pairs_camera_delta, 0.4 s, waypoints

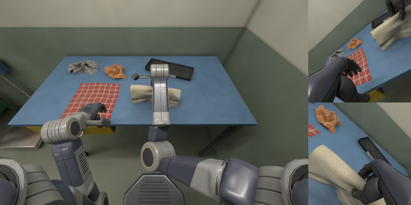R 3 -78 688, 0 61 79, -3 -79 61, 27, tips 17 27 125, 21 69 126, 4 68 126, -13 65 122, -27 64 109. L -249 73 558, -1 47 88, 7 88 -47, 60, tips 15 -9 124, 21 -84 125, 4 -84 125, -13 -85 121, -28 -87 109. Base. Head 0 52. Camera 1464, 0 -61 -79

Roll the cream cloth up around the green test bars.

R: position x=+2 y=-14 z=+7 rotation rx=-0.1 ry=+0.7 rz=+0.8 grip=-14 thumb thumb_x=+0 thumb_y=+24 thumb_z=-8 index index_x=+0 index_y=-13 index_z=-3 middle middle_x=+0 middle_y=-8 middle_z=-3 ring ring_x=+0 ring_y=-3 ring_z=-1 little little_x=+0 little_y=+0 little_z=+0 | L: position x=+0 y=+0 z=+0 grip=-1 thumb thumb_x=+0 thumb_y=+0 thumb_z=+0 index index_x=+0 index_y=+0 index_z=+0 middle middle_x=+0 middle_y=-1 middle_z=+0 ring ring_x=+0 ring_y=+0 ring_z=+0 little little_x=+0 little_y=+0 little_z=+0 | base forward=+0 left=+0 turn_left=+0.0
